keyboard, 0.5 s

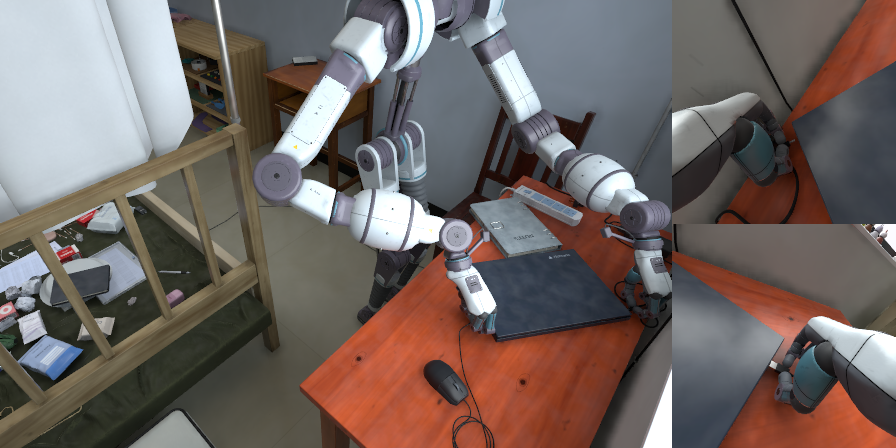R 352 907 675, 7 100 0, 30 -3 -95, 2, tips 24 41 133, 27 72 135, 9 55 79. L 796 912 724, -1 100 -7, -18 6 98, 0, tips 25 -47 133, 28 -70 135, 8 -55 79. Base. Camera 1323, 0 64 77, 100 1 0

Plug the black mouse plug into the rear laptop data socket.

R> x2 L> a4 f1 s1 j2
